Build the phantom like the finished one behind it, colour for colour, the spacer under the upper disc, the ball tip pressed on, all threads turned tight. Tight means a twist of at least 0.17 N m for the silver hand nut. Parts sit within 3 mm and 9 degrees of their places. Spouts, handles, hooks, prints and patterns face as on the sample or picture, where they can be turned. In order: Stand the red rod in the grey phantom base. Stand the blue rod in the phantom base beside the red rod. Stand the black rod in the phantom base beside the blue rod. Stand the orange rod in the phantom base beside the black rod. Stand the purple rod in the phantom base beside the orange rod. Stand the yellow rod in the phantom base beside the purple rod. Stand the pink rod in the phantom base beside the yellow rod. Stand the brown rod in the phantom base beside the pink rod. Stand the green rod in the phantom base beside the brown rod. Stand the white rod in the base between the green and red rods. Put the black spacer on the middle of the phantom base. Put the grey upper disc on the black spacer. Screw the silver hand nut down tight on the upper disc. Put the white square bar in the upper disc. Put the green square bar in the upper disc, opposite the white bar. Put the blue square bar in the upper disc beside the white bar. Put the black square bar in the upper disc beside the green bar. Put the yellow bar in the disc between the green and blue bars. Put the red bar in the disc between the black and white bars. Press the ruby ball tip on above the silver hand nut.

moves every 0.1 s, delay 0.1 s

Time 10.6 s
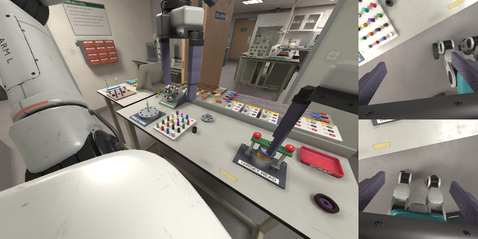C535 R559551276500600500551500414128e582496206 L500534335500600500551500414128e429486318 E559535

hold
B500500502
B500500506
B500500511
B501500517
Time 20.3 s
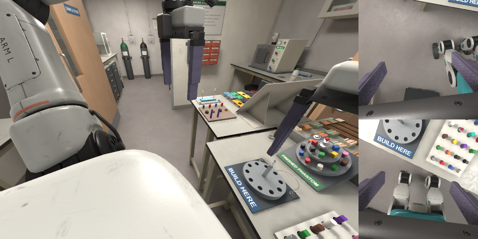C535 R559551276500600500551500414128e582496208 L500534335500600500551500414128e426486316 E559535

B512499441
B511500445
R499500500 B510500450
L499500500 B509500456
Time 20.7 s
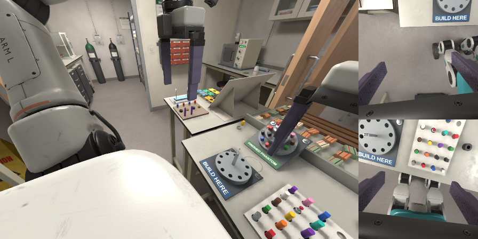C535 R559551276500600500551500414128e582496207 L500534335500600500551500414128e427486316 E559535

B508499462
B507500467
B506500473
R499500501 B504500480
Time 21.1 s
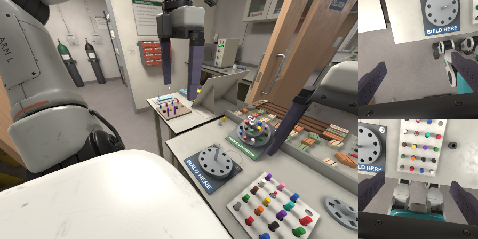C535 R559551276500600500551500414128e582496207 L500534335500600500551500414128e428486317 E559535

L499500500 B503500486
L498500500 B501500492
B504500498
B515500501
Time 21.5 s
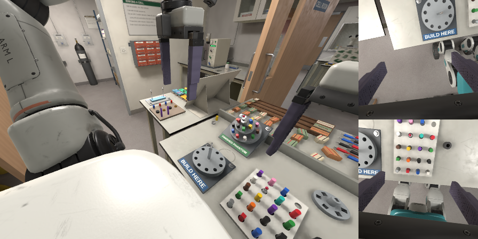C535 R558551276500600500551500414128e582496206 L499534335500600500551500414128e429486318 E559535

R501500501 B528500501
B533500500
B526500500
B512500500
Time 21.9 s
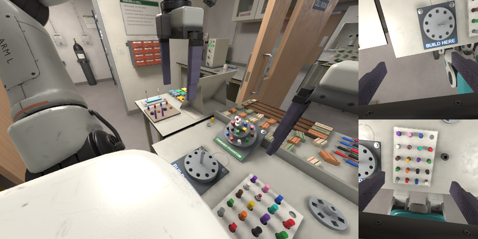C535 R558551276500600500551500414128e580496205 L499534335500600500551500414128e427486317 E559535

hold
hold
hold
hold
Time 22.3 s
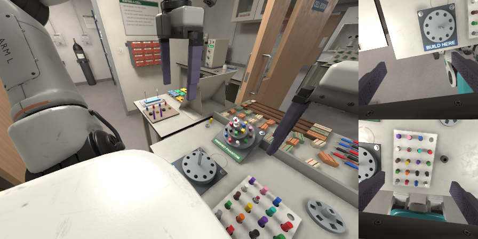C535 R559551276500600500551500414128e582496206 L500534335500600500551500414128e429486318 E559535

hold
hold
E497501
E479504
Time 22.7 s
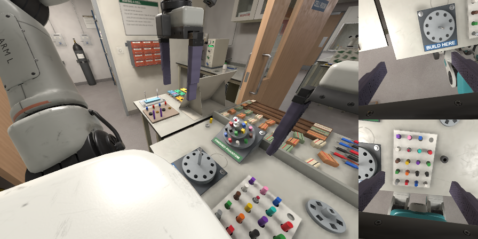C535 R558551277500600500551500414128e582496206 L499534335500600500551500414128e429486318 E559535

E449511
E417518
E395522
E390523
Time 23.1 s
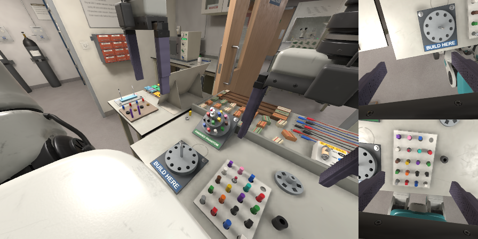C538 R545550289500600500570500429128e584495226 L474533332500600500570500429128e410485299 E545538

E404520
E434514
hold
hold
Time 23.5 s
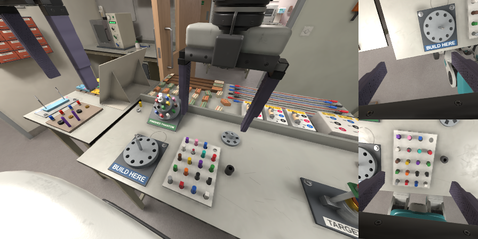C543 R518548302500600500592500461128e579493259 L436531315500600500592500461128e389483260 E523543

hold
hold
hold
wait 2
R500504500e500503500 L500503500e500503500
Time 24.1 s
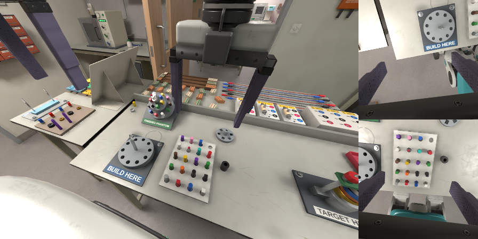C543 R516548303500600500593500463128e578493261 L434531313500600500593500463128e388483256 E521543

R500511500e500511500 L500511500e500511500
R500518500e500518500 L500519500e500518500
R500521500e500521500 L500522500e500521500
R500520500e500521500 L500520500e500521500
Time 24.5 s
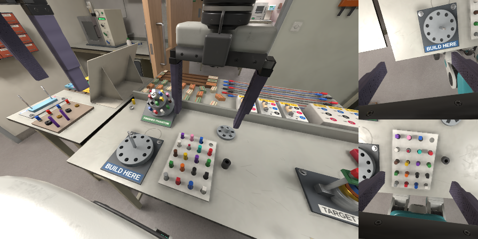C543 R516548303500600500593500463128e578492261 L434531313500600500593500463128e388482256 E521543

R500515500e499517500 L500514500e501517500
R500507500 L500506500
hold
hold
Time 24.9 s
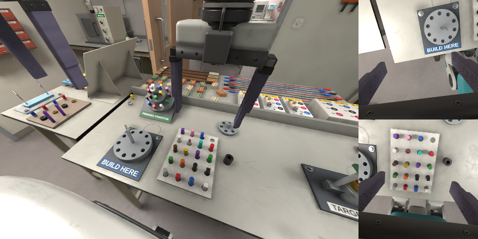C543 R516548303500600500593500463128e578493261 L434530313500600500593500463128e389483256 E521543

hold
hold
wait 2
L498501499500499499500
L496503498500497497500
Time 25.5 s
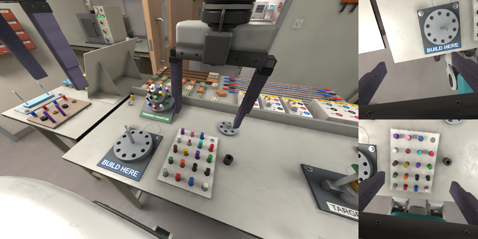C543 R516548303500600500593500463128e578493261 L434531313500600500593500463128e388483256 E521543

L494504497500495496500
L493505495499494495500
L493507494498494494500
L493509494498494493500e483521497
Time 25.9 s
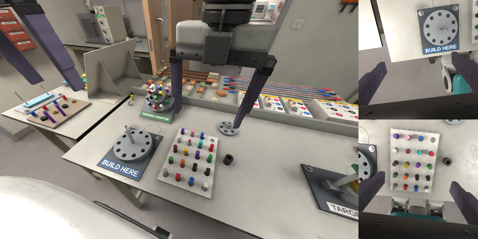C543 R516548303500600500593500463128e578493261 L431532312506600500595494470128e384487254 E521543

L494511493498493492500e481526498
L497512493497492492500e482528499
L500514492496493491500e483531502
L503515492496494491500e483534504
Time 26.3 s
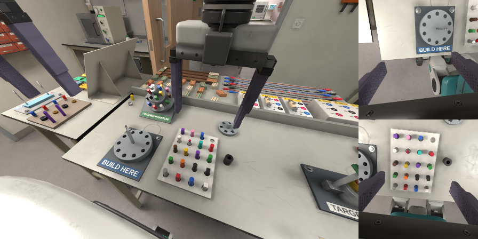C543 R516548303500600500593500463128e578493261 L429537309518598498596481481128e376498253 E521543

L506516492495496491500e485535508
L511516493495497491500e488536512
L516516493494498492500e491537517
L520514492494500493500e495535522
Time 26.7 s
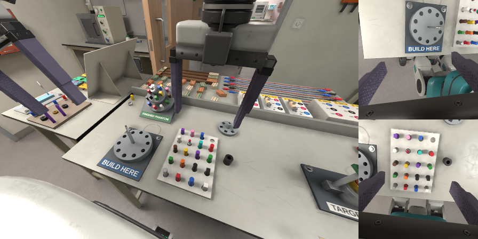C543 R516548303500600500593500463128e578493261 L432544305533594493594466490128e369514256 E521543

L523512491495502494500e499532525
L525511491495503496500e503530530
L527509491496504498500e507525535
L527506490497506500500e511520536
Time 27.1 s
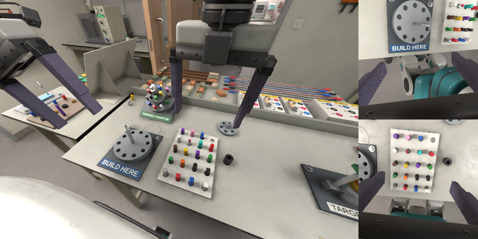C543 R516548303500600500593500463128e578493261 L442550301541590485590457491128e369529267 E521543

L527504488498507502500e515514536
Re501499499 L525504488500506504500e517507535
L523503488501506505500e518500531
Re500499499 L521501488503506506500e520494531
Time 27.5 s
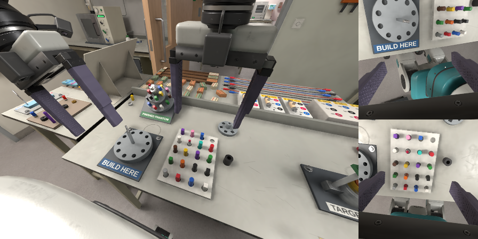C543 R516548303500600500593500463128e578493261 L454552296537591479590460484128e375536284 E521543

L518502489504506508500e520490528
L514502490505505509500e521485525
L511501491505504509500e520483521
L508501492506503508500e518483516
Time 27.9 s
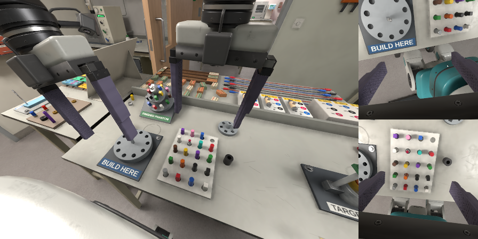C543 R516548303500600500593500463128e578493261 L462553291523596482593473474128e384531297 E521543

L505501493507502508500e517482513
L504501495507501508500e516480510
R500500500 L503501497506501507500e513482507
L501500498505501506500
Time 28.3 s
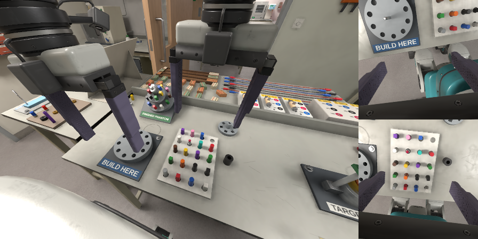C543 R516548303500600500593500463128e578493261 L465554288509599491594488469128e393522303 E521543

L500500498505500505500e510487504
L500501499504500504500
L500500500503500502500
L500500500501500501500
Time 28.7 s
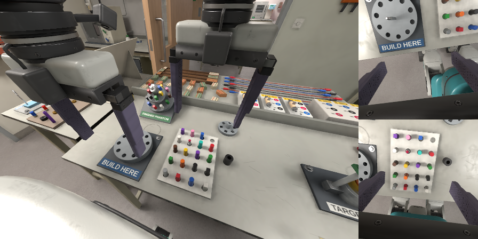C543 R516548303500600500593500463128e578493261 L465554288501600499595499468128e397516305 E521543

hold
hold
R511500494 L511505503500500500460e507496504
R523500488 L523509507500500500460
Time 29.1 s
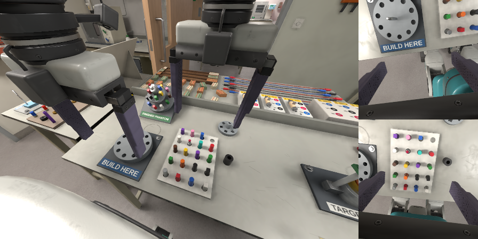C543 R516548303500600500593500463128e578493261 L465554288500600500595500468128e398516306 E521543

R535500483 L533512510500500500460
R542500479 L538515513
R544500477 L540517514500500499460
R544500476 L542517513501500499460
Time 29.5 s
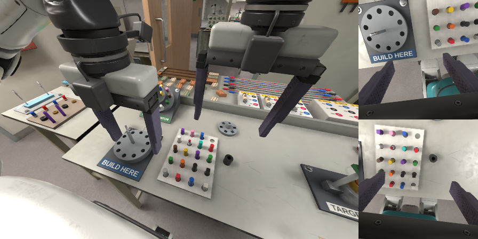C543 R530548296500600501593501463128e592494254 L478559292499600500595501468088e410514312 E521543

R544500476 L543517514501500499460
R545500476e533508468 L543517514
R545500477e531509465 L542517514
R544499477e528512465 L542517514
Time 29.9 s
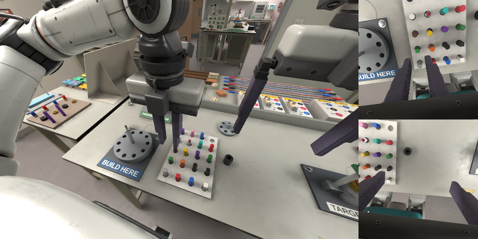C543 R550548285499600501593501463128e609498241 L497567298499600500595501468027e427516319 E521543

R544499477e526515465 L542517514
R544500476e524517465 L542517514
R544500477e521517465 L541517514
R542500478e517517466 L537517513
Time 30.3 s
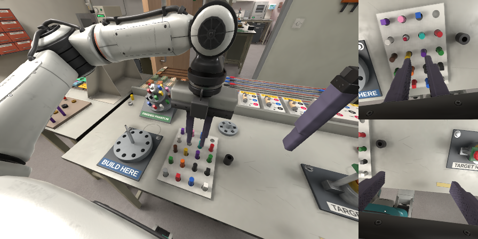C543 R570548274499600501593501463128e621504224 L515575304499600500595500468027e443518321 E521543

R532500483e511513473 L528515510
R522500488e505506481 L519512506
R511500494e502501490 L509507504
hold
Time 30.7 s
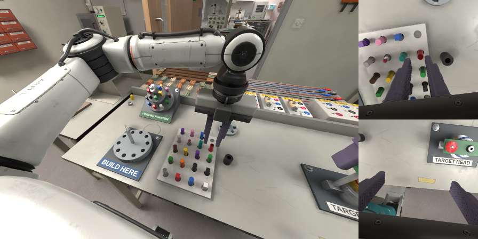C543 R585548267499600501593501464128e627510211 L528581308499600500595500468027e455521321 E521543

L500500501
hold
L500501500
L500509500
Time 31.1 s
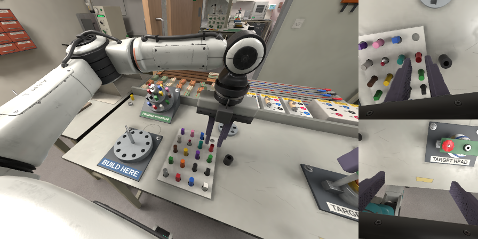C543 R586548266500600500593500463128e627510211 L529582309500600500595500468027e455522321 E521543

L500516500
L500517500
L501514500
L500508499
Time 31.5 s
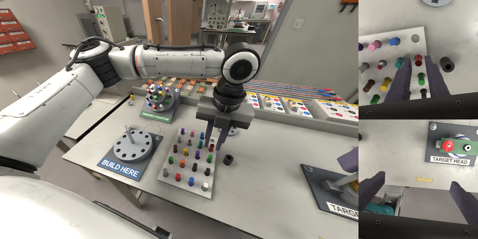C543 R586548266500600500593500463128e627510211 L529588309500600500595500468027e455525321 E521543

hold
hold
L500500500500500500480
hold
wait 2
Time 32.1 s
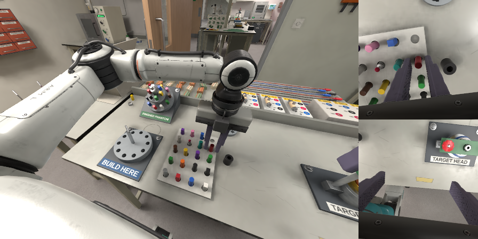C543 R586548266500600500593500463128e627510211 L529590308500600500595500468027e455526322 E521543

hold
hold
hold
hold
L500486500
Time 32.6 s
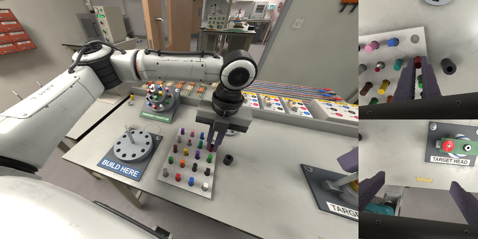C543 R586548266500600500593500463128e627510211 L529590308500600500595500468011e455526322 E521543

L496472500e497482497
L481467498e484480498
R500499500 L466470496
L454483495
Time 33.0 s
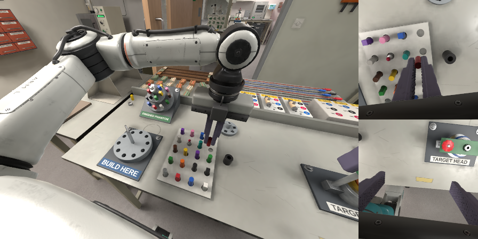C543 R586548266500600500593500463128e627510211 L523578308501600500595500468011e451520321 E521543

L448497495
L446503495
L446504494
L445504493
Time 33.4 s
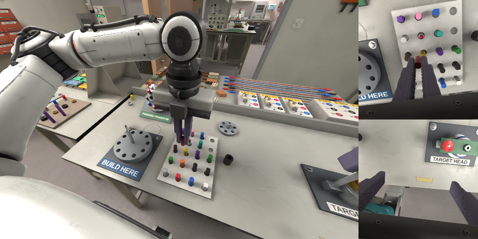C543 R586548266500600500593500463128e627510211 L501576306501600501595499468011e430520321 E521543

L445504494
L445504494
L446505494e446508471
L446505494
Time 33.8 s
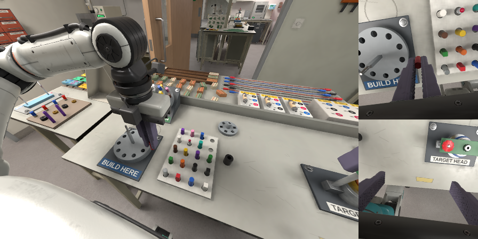C543 R586548266500600500593500463128e627510211 L476578303501600501595499468011e406525313 E521543

L449506494
L461510495
L475512497
L488508499
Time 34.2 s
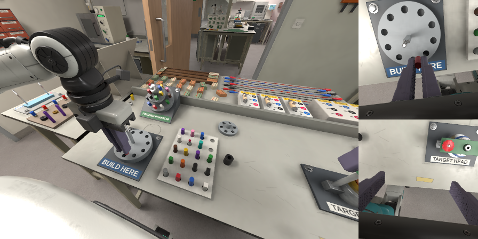C543 R586548266500600500593500463128e627510211 L457581301501600500595499468011e385530297 E521543

hold
hold
hold
L500501500
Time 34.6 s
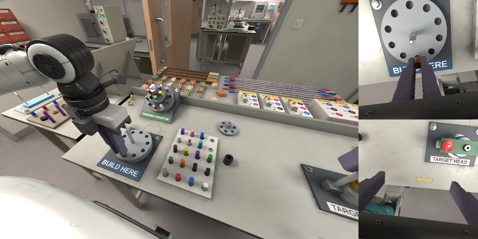C543 R586548266500600500593500463128e627510211 L455582301500600500595500468011e382531294 E521543

L500503500
L500504501
L500505501
L500505500
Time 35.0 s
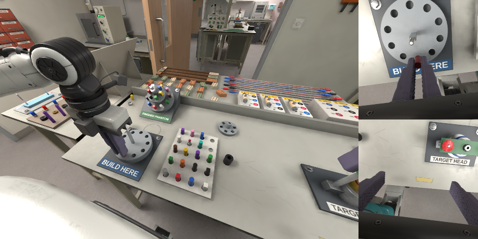C543 R586548266500600500593500463128e627510211 L455584301500600500595500468011e382532294 E521543

L500505500
L500505500
L500505500
L500504500500500500510
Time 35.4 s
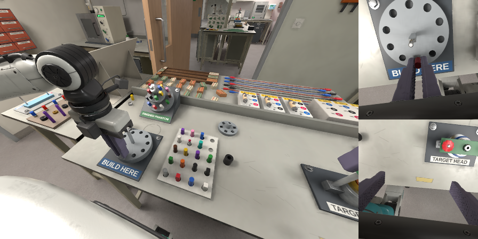C543 R586548266500600500593500463128e627510211 L455586301500600500595500468011e382533294 E521543

L500503500500500500509
L500501500
hold
hold
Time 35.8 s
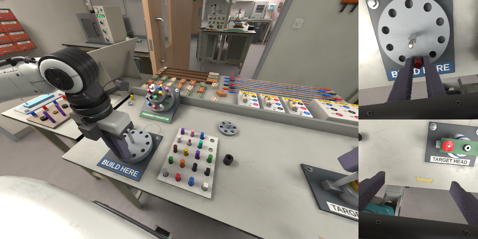C543 R586548266500600500593500463128e627510211 L455587301500600500595500468020e382533294 E521543

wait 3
L500487500
L502473499
L511468495
L522471490500500500507
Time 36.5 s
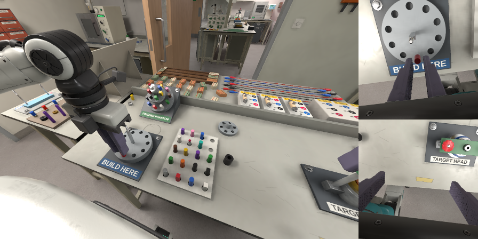C543 R586548266500600500593500463128e627510211 L456579300500600500595500468020e383531295 E521543

L535485486e537480531
L545501483e546480534
L549507482499500500500
L550508482
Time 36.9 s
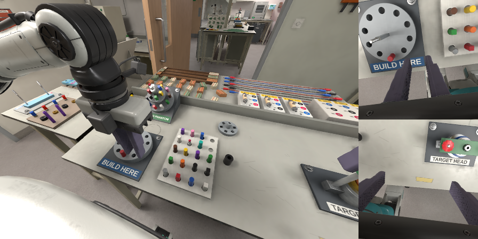C543 R586548266500600500593500463128e627510211 L473575294500600500595501468027e398523308 E521543

L550508482
L550508482
L550508483
L548509483
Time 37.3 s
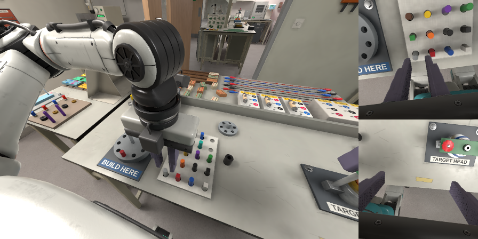C543 R586548266500600500593500463128e627510211 L495578286499600500595501468027e425517319 E521543

L537510487e541496502
L524510492
L512507497
L504503499
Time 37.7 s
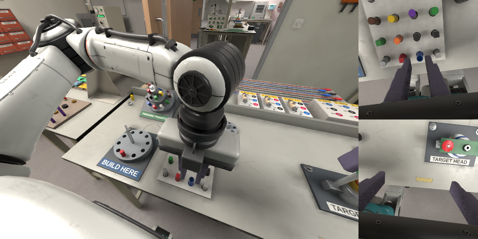C543 R586548266500600500593500463128e627510211 L509582281499600500595501468027e445516320 E521543

hold
hold
L500508501
L500517501
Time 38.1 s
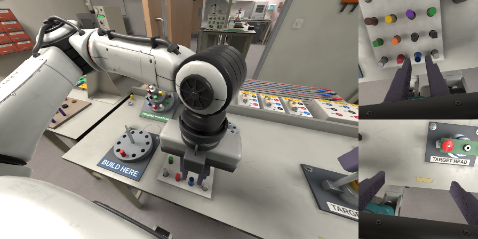C543 R586548266500600500593500463128e627510211 L509582281500600500595500468027e446516320 E521543

L499518501
L500514500
L500507500
hold
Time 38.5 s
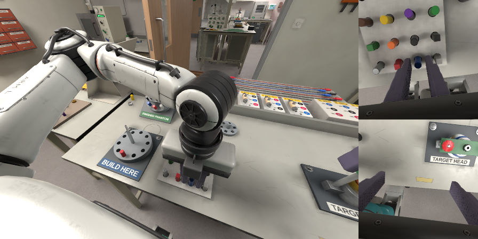C543 R586548266500600500593500463128e627510211 L509589281500600500595500468027e446520321 E521543

hold
L500500500500500500479
hold
hold
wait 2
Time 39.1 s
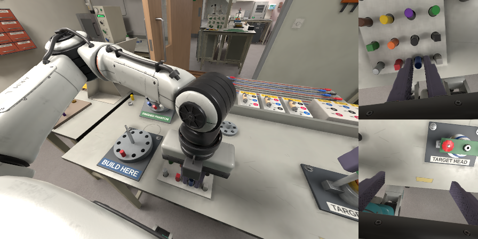C543 R586548266500600500593500463128e627510211 L509590281500600500595500468012e446520322 E521543

hold
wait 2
L499487501
L496474502
L483470507
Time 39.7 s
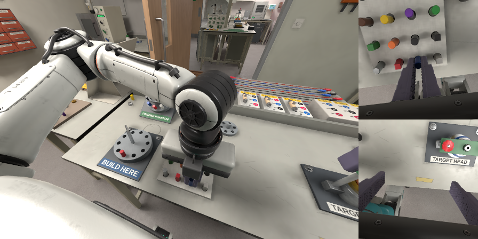C543 R586548266500600500593500463128e627510211 L509587281500600500595500468011e445519321 E521543

L469472513
L458482517
L453492519
L452497520
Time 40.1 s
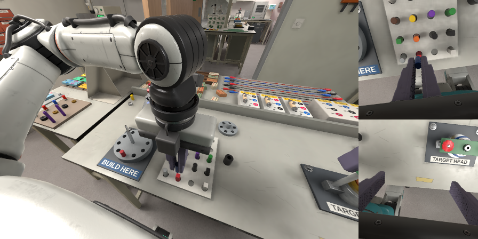C543 R586548266500600500593500463128e627510211 L497576286501600500595499468011e429516319 E521543

L452498520
L451498520
L451498520e447513470
L451498520e451511465
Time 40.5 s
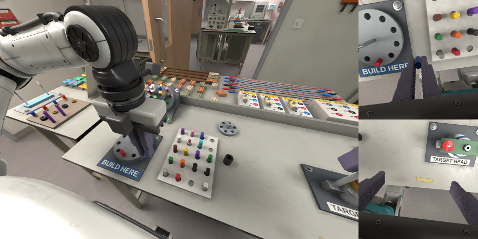C543 R586548266500600500593500463128e627510211 L476574295501600500595499468011e403523311 E521543

L452499520e457515464
L456505518
L463513514
R500500500 L477520508
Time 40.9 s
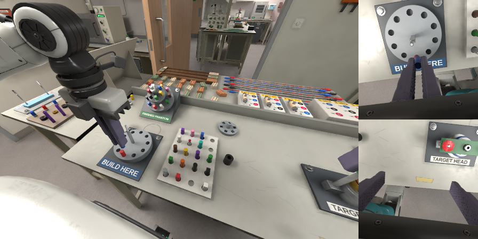C543 R586548266500600500593500463128e627510211 L455574303501600499595499468011e383529295 E521543

L491522503
L499514501
hold
hold
